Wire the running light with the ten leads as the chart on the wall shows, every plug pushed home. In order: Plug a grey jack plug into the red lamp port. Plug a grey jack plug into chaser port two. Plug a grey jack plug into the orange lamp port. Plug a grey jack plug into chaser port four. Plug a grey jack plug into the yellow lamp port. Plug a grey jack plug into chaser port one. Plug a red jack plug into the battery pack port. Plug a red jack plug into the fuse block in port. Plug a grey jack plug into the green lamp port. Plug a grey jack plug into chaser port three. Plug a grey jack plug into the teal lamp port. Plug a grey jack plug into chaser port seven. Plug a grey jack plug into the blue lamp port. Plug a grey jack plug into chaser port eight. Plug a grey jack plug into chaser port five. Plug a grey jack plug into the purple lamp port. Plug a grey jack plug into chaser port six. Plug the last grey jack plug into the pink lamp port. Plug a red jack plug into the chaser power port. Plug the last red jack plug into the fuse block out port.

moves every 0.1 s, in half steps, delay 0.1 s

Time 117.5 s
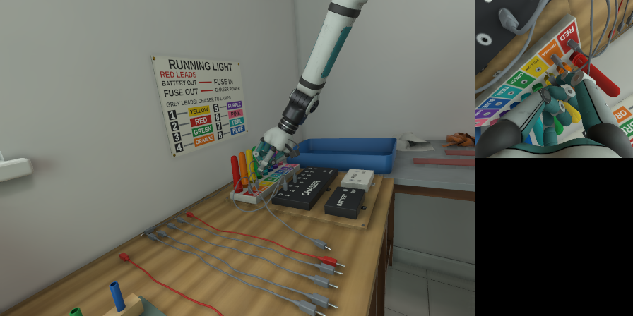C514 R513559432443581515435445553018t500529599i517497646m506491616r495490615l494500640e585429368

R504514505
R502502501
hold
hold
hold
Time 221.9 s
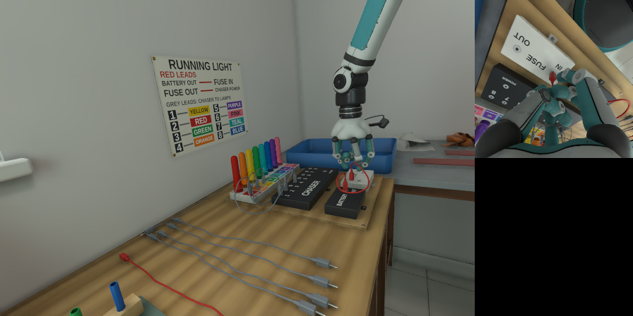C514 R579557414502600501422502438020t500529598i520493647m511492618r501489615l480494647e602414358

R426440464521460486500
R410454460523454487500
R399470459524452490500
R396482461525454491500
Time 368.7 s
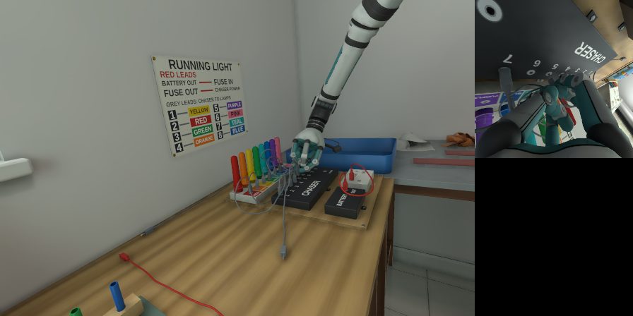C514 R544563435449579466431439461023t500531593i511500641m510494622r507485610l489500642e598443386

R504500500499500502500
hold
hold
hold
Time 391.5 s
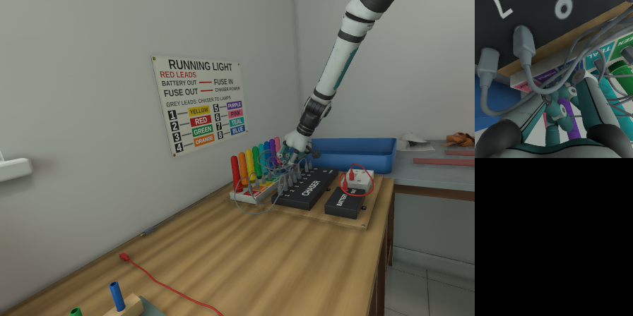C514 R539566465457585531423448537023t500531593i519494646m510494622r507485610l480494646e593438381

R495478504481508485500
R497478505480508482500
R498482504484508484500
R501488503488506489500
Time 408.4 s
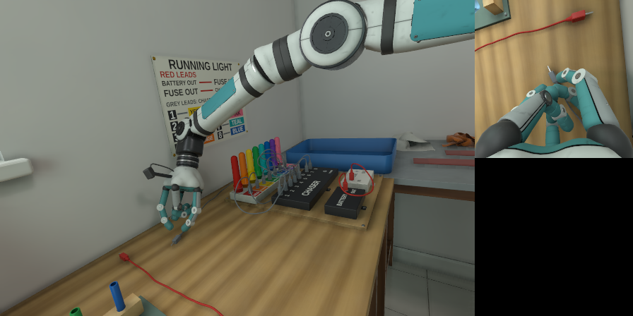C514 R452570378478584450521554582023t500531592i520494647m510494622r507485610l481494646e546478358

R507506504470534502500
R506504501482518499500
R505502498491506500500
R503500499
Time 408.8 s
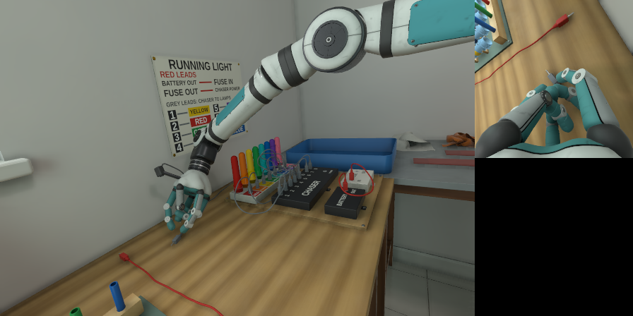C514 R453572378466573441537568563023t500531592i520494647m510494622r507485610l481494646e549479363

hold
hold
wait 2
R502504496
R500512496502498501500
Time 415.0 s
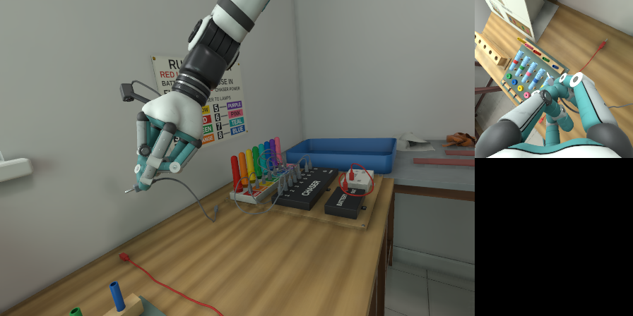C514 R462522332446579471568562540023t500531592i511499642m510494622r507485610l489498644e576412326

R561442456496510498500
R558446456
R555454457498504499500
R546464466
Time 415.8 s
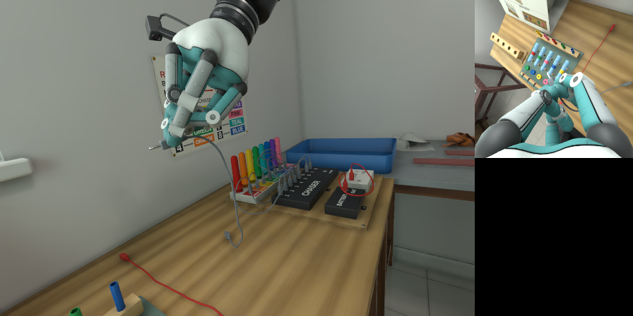C514 R479507318444579473571562535023t500531593i511499642m510494622r507485610l489498644e597402318

hold
hold
hold
hold
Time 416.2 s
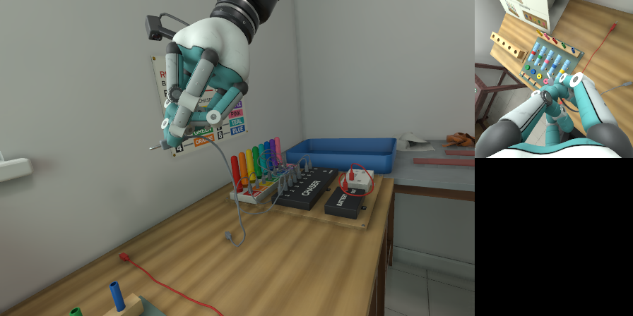C514 R479507318445579472571562535023t500531592i511499642m510494622r507485610l489498644e597402318

R507490513
R512484527
R528480556
R544480586
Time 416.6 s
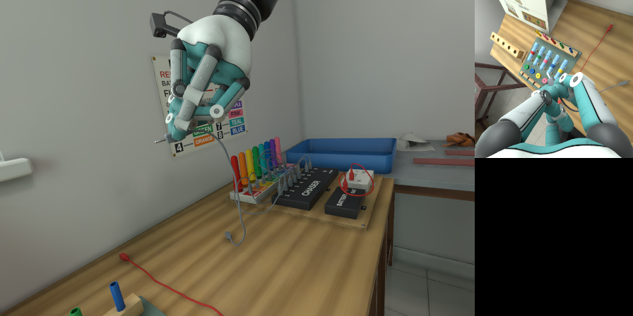C514 R481506322445579472571562535023t500531593i511499642m510494622r507485610l489498644e599402318

R556484601502498501500
R563492605506494501500
R566502600518482505500
R566508595529472509500
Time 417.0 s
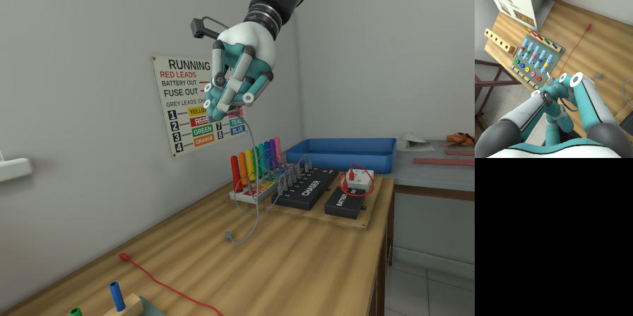C514 R495503346445579473567561543023t500531592i511499642m510494622r507485610l489498644e605400321

R565512590537464511500
R567514586540460510500
R566520584543458510500
R565522581544458508500
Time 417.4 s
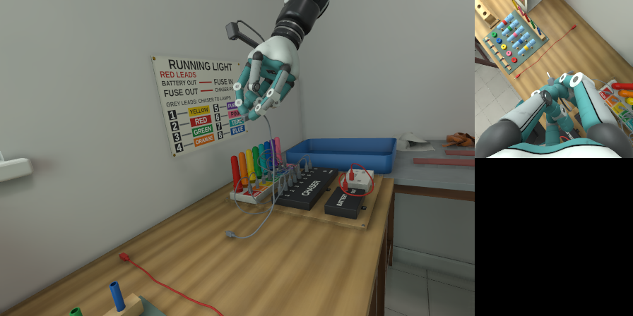C514 R507506363445581479548552571023t500531592i511499642m510494622r507485610l489498644e608400323

R564526578545458506500
R564528578546458507500
R564532578547456505500
R564534576549456502500
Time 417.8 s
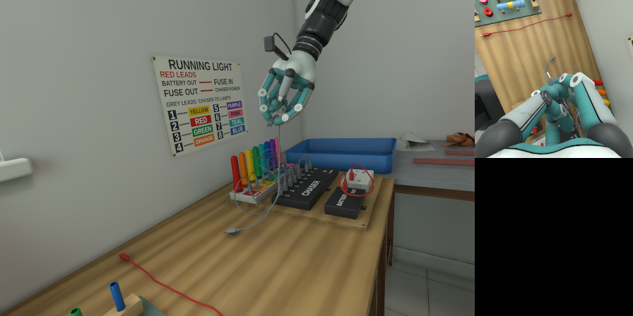C514 R522513383445583490515522596023t500531592i511499642m510494622r507485610l489498644e609400327

R560538574548458499500
R559540571548458496500
R558544573549458493500
R557546572549458490500
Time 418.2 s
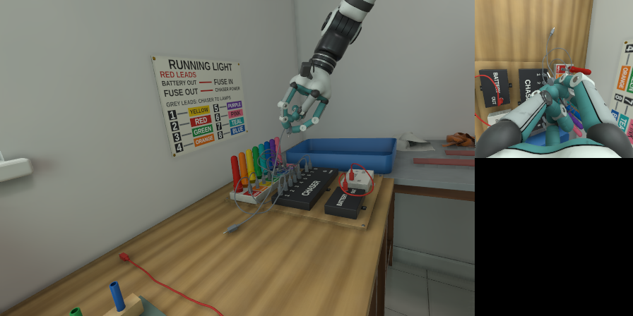C514 R533521397447585501487491599023t500531592i511499642m510494622r507485610l489498644e609401331

R555550571546458486500
R552552572545458484500
R549556572545460481500
R545562572542462477500
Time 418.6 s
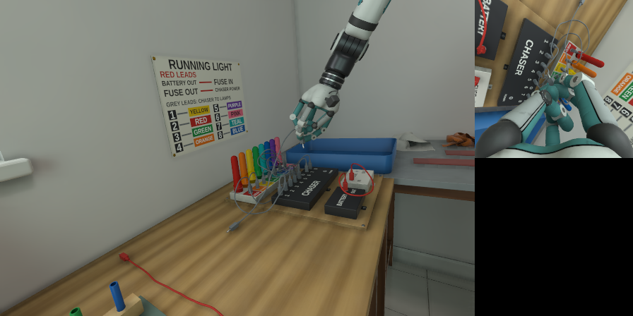C514 R544532413453587514456463582023t500531592i511499642m510494622r507485610l489498644e607404339

R538568573536464476500
R531570576530470478500
R521576575520480484500
R506576572511492492500
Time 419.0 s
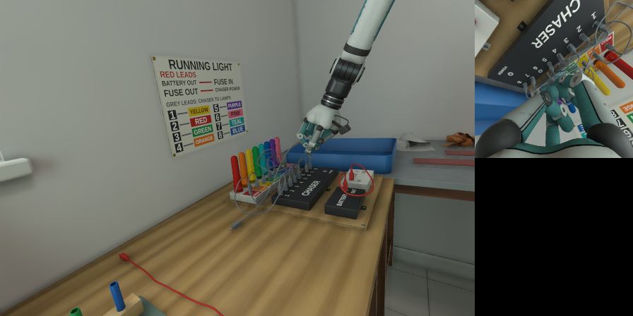C514 R553549431463589525431455556023t500531592i511499642m510494622r507485610l489498644e602413358

R492564557
R482544538
R484524521
R491510509
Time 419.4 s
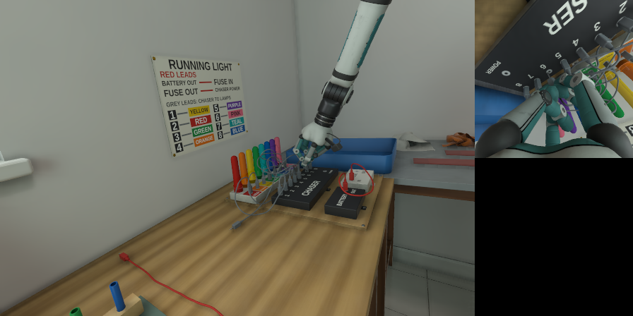C514 R550560441464589526430455555023t500531593i511499642m510494622r507485610l489498644e598422368

hold
hold
hold
hold
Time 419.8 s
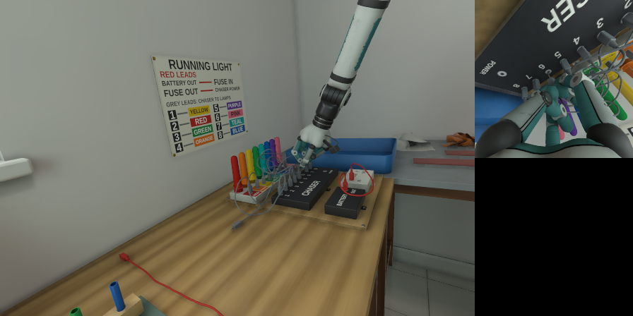C514 R550560441464589527430455555023t500531592i511499642m510494622r507485610l489498644e597423368

hold
hold
hold
R499498497
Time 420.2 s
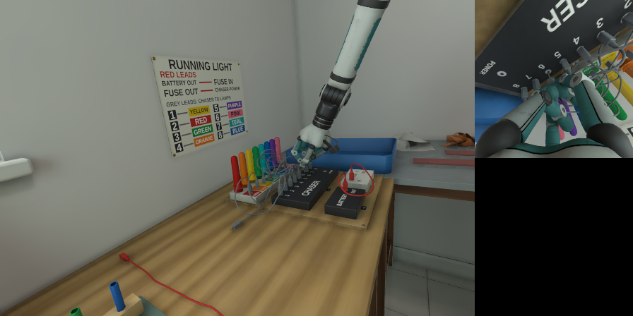C514 R550560441464589527430455555023t500531593i511499642m510494622r507485610l489498644e597423368

hold
hold
hold
hold
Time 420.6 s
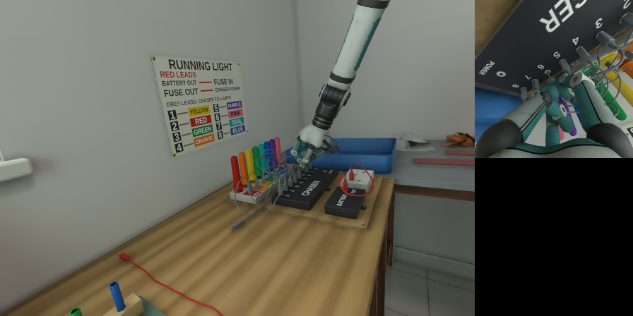C514 R549560441464589527430455555023t500531592i511499642m510494622r507485610l489498644e597423368

hold
hold
hold
hold
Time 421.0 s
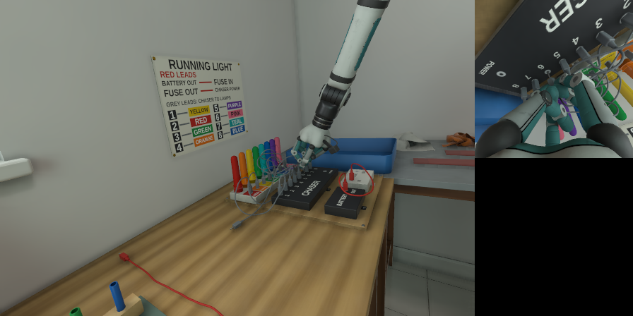C514 R549560441464589527430455555023t500531592i511499642m510494622r507485610l489498644e597423368

hold
hold
hold
hold
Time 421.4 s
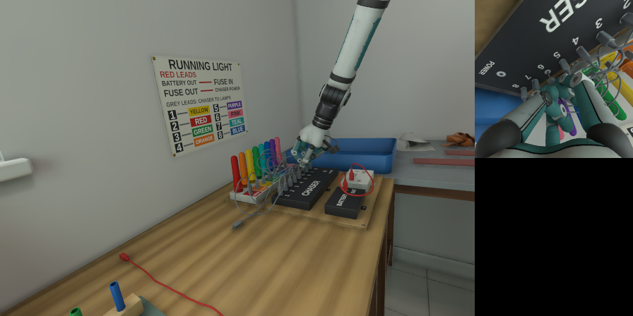C514 R549560441464589527430455555023t500531592i511499642m510494622r507485610l489498644e597423368

hold
hold
hold
hold
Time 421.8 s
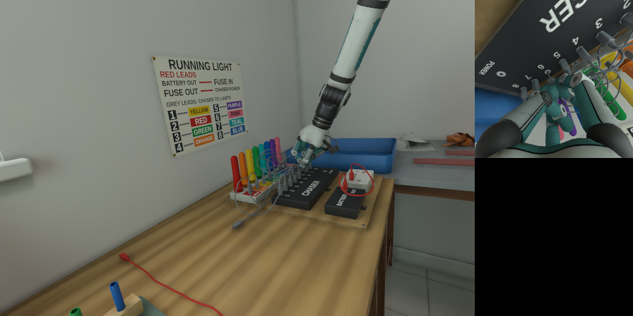C514 R549560441464589527430455555023t500531592i511499642m510494622r507485610l489498644e597423368

hold
hold
hold
hold
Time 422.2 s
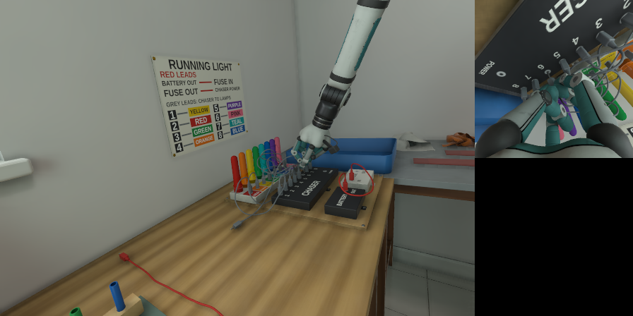C514 R549560441464589527430455555023t500531592i511499642m510494622r507485610l489498644e597423368

hold
hold
hold
hold
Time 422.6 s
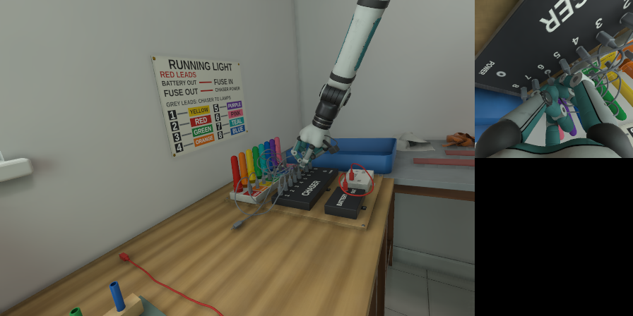C514 R549560441464589527430455555023t500531592i511499642m510494622r507485610l489498644e597423368

hold
hold
hold
hold
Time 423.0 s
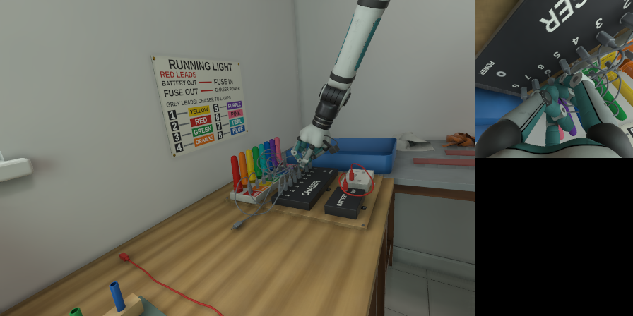C514 R549560441464589527430455555023t500531593i511499642m510494622r507485610l489498644e597423368

hold
hold
hold
hold
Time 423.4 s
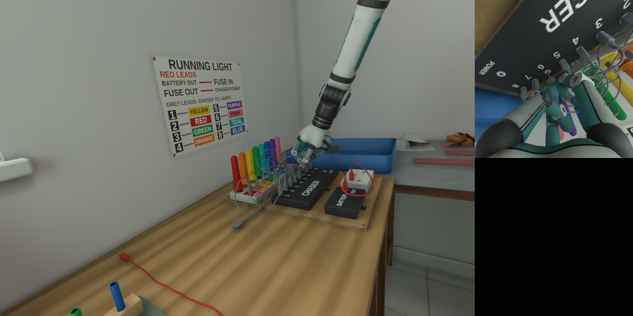C514 R549560441464589527430455555023t500531592i511499642m510494622r507485610l489498644e597423368

hold
hold
hold
hold
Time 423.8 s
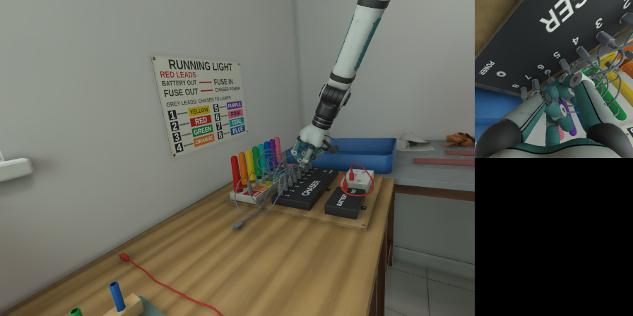C514 R549560441464589527430455555023t500531593i511499642m510494622r507485610l489498644e597423368

hold
hold
hold
hold
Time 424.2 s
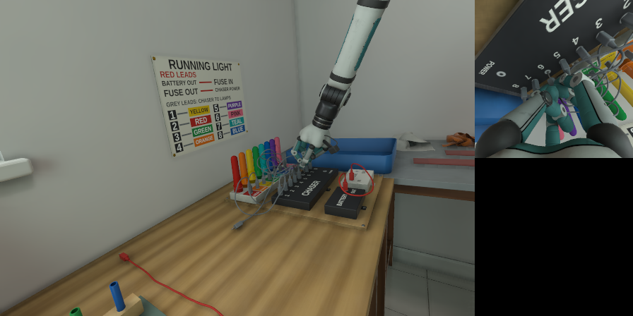C514 R549560441464589527430455555023t500531592i511499642m510494622r507485610l489498644e597423368

hold
hold
hold
hold
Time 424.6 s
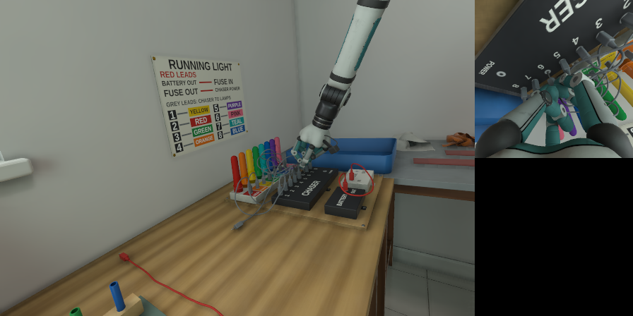C514 R549560441464589527430455555023t500531592i511499642m510494622r507485610l489498644e597423368

hold
hold
hold
hold
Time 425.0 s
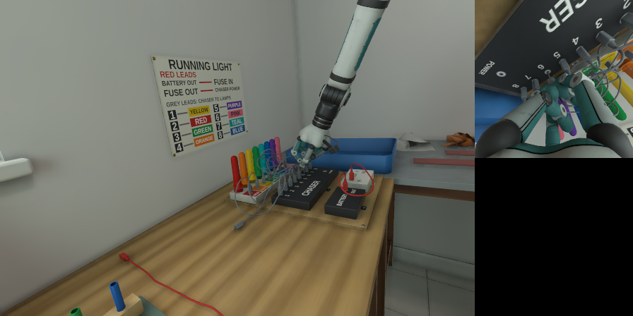C514 R549560441464589527430455555023t500531592i511499642m510494622r507485610l489498644e597423368

hold
hold
hold
hold
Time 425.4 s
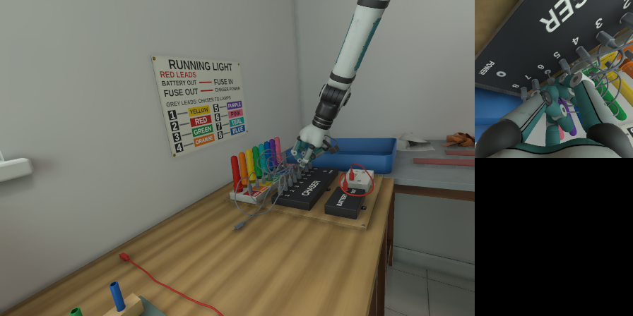C514 R549560441464589527430455555023t500531592i511499642m510494622r507485610l489498644e597423368

hold
hold
hold
hold
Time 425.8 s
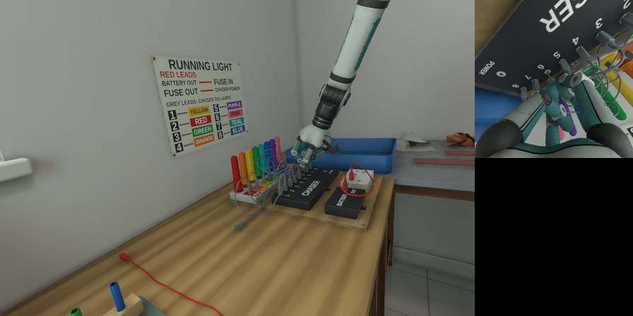C514 R549560441464589527430455555023t500531592i511499642m510494622r507485610l489498644e597423368

hold
hold
hold
hold
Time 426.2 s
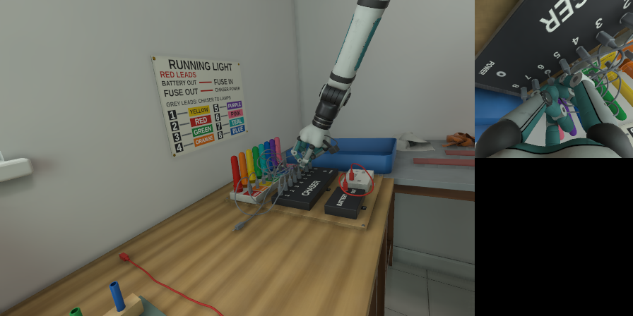C514 R549560441464589527430455555023t500531592i511499642m510494622r507485610l489498644e597423368

hold
hold
hold
hold
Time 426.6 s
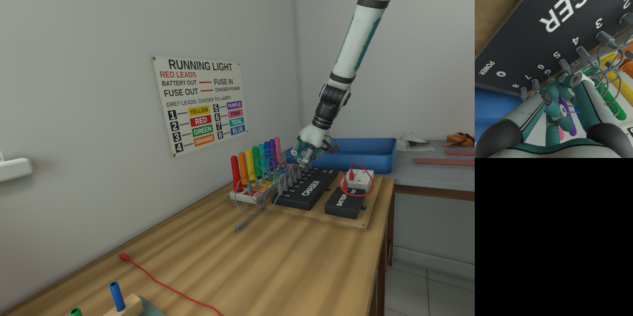C514 R549560441464589527430455555023t500531593i511499642m510494622r507485610l489498644e597423368

hold
hold
R500502500500498500500
R496504503
R495506504
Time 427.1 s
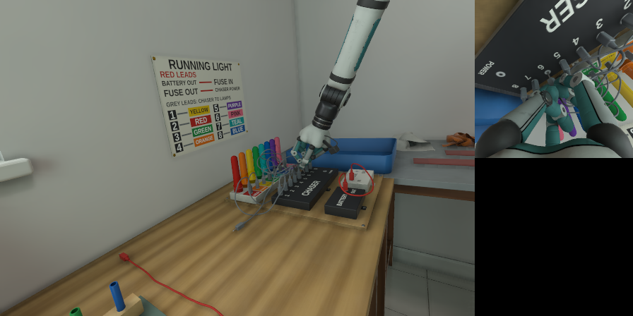C514 R549561441463589526429455555023t500531592i511499642m510494622r507485610l489498644e597423369

R497504505
R500502504
R500502504
R498504504
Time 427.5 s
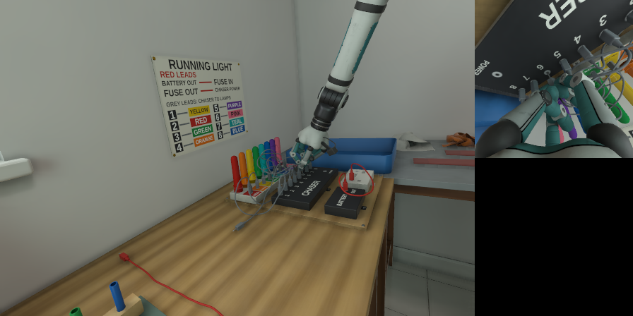C514 R548562442463589527429455555023t500531593i511499642m510494622r507485610l489498644e596424370

R499504502
R501504498503500504500
R505504496505500507500
R509504491507498508500
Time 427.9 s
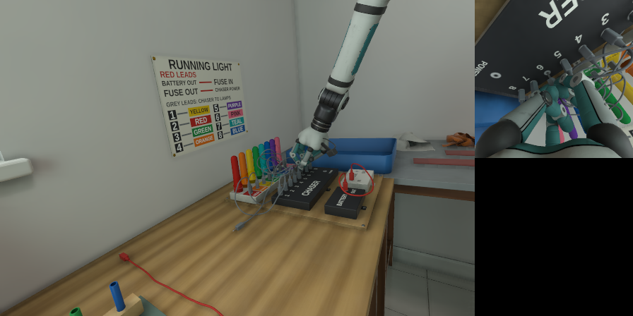C514 R549563443461588528431452554023t500531592i511499642m510494622r507485610l489499644e596425371

R512504491507500508500
R512504491505500507500
R508504493505500507500l514500492
R505502496
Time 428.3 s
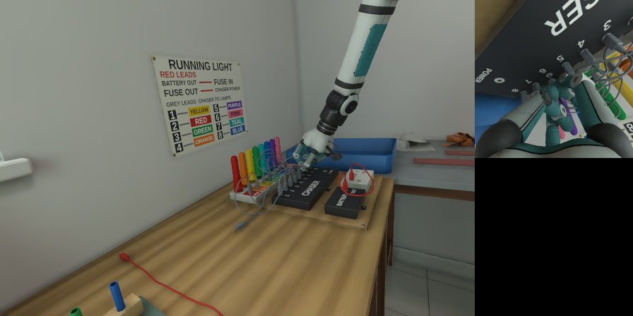C514 R550563441457585531433447551023t500531592i511500642m510494622r507485610l489500643e598425371

Rl514499492
hold
hold
R504504497
R504508497
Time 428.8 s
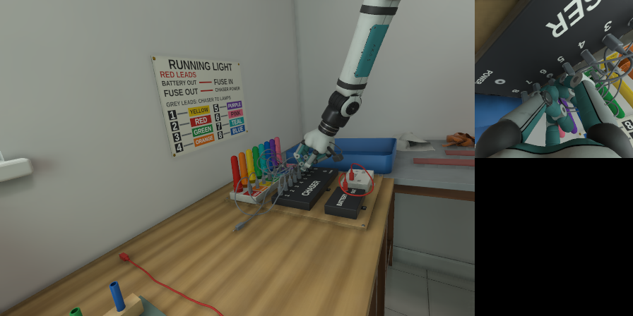C514 R550564441456584532434445551023t500531592i511500642m510494622r507485610l489500643e598425371

R504512497
R502512496
R501508498
R502510496
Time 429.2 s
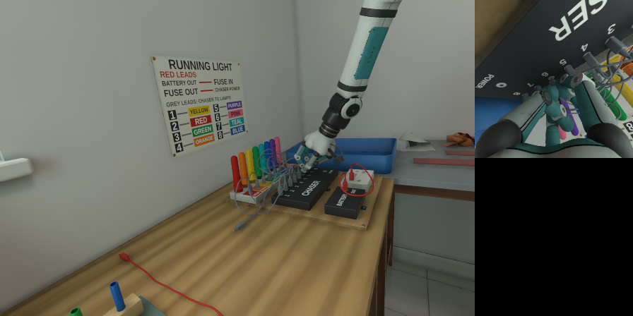C514 R551565441456584532434445551023t500531593i511501641m510494622r507485610l489500643e598426372

hold
hold
hold
Ri506498500l494498500
Ri506497500l494497500
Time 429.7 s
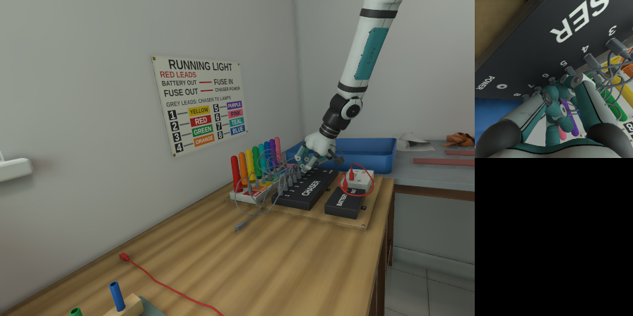C514 R551566441456584532434445551023t500531592i511501641m510494622r507485610l489501643e598426372

Ri506497500l494497500
Ri506497500l494497500
Ri507496503l494496502
Ri503497504l497496503
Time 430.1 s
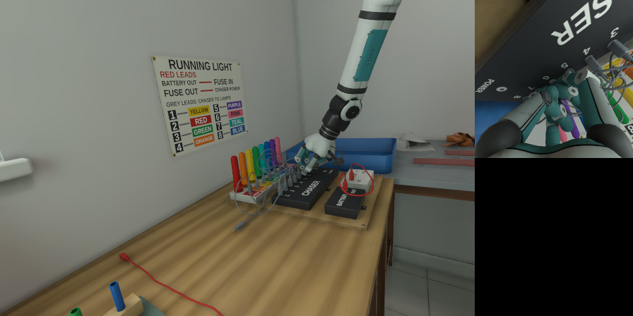C514 R551567441456584532433446551023t500531592i518498641m510494622r507485610l482498642e598426372

Ri499498503l500497503
Ri498499502
Ri499499502l501499501
Rl501499501
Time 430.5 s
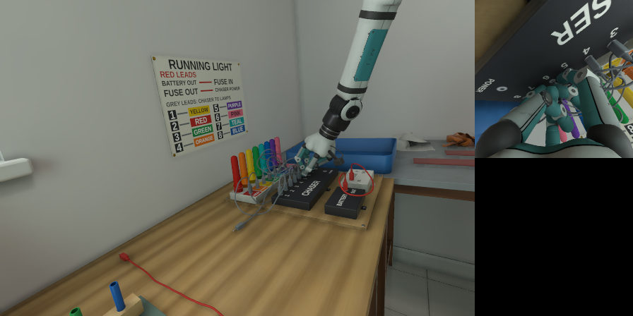C514 R551567441456584532433446551023t500531591i519495645m510494622r507485610l480494645e598426372

hold
Rl500499502
Rl500498502
R498494499496500495500
R496490500491500491500l498497501
R495488502492500489500
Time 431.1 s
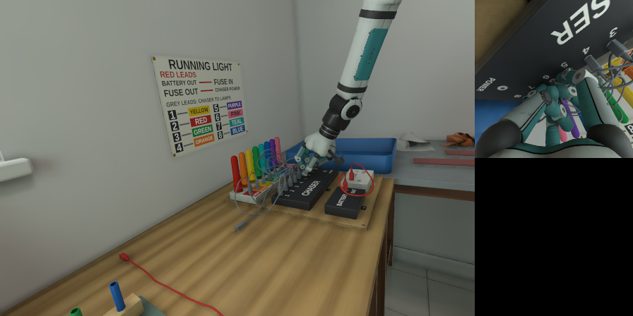C514 R551566441457585531433447552023t500531593i519494646m510494622r507485610l481494647e598426372

R496486503492500489500l499500499
R495484504492500489500i501501501l500501499
R495484504491500488500i503503501l501502499
R494486503492500486500i504504501l501503499
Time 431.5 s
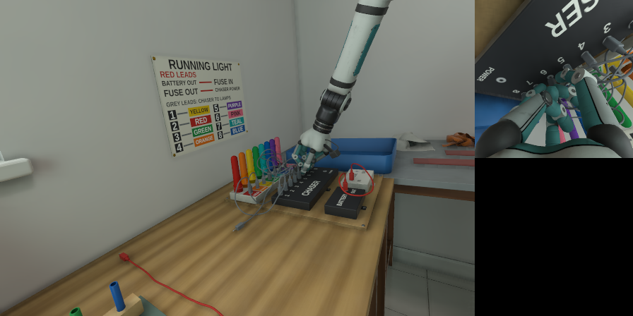C514 R550564441464590525429456554023t500531592i518493646m510494622r507485610l480492647e596425370

R496488503492502486500l500504499
R497488501492502489500i501501500l500501500
R499488502494500490500i501500500
R500494500497500494500i500499500
